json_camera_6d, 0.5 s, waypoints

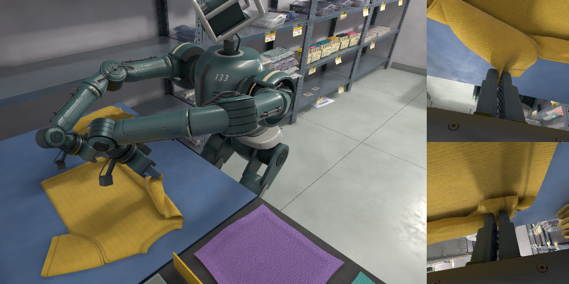R -352 44 983, 55 27 79, -68 -41 61, 5. L -166 89 803, 39 51 77, -68 -40 61, 5. Base. Camera 1416, 0 -83 -56
{"right": {"position": [-0.352, 0.044, 0.983], "rotation": [-0.492, 0.870, 0.040, -0.677, -0.411, 0.610], "gripper": 0.005}, "left": {"position": [-0.166, 0.089, 0.803], "rotation": [-0.617, 0.763, -0.193, -0.685, -0.400, 0.609], "gripper": 0.005}, "base": [0.000, 0.000, 0.000]}

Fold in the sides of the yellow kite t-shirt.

{"right": {"position": [-0.352, 0.044, 0.983], "rotation": [-0.492, 0.870, 0.040, -0.677, -0.411, 0.610], "gripper": 0.006}, "left": {"position": [-0.191, 0.125, 0.796], "rotation": [-0.645, 0.758, -0.092, -0.605, -0.434, 0.668], "gripper": 0.006}, "base": [0.000, 0.000, 0.000]}
